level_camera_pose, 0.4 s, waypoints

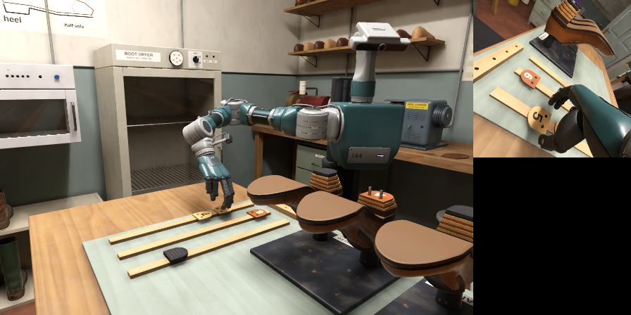R -48 336 854, 0 100 -2, 57 -1 -82, 58, tips 15 10 124, 24 83 125, 6 83 125, -10 40 66, -22 40 59. Base. Camera 1208, 0 23 97, 100 -1 0
R488584464500600498557499418058t500500500i500500500m500500500r500500500l500500500 B500500500

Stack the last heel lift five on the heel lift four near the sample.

R488590463t500499500r500500499l501500499
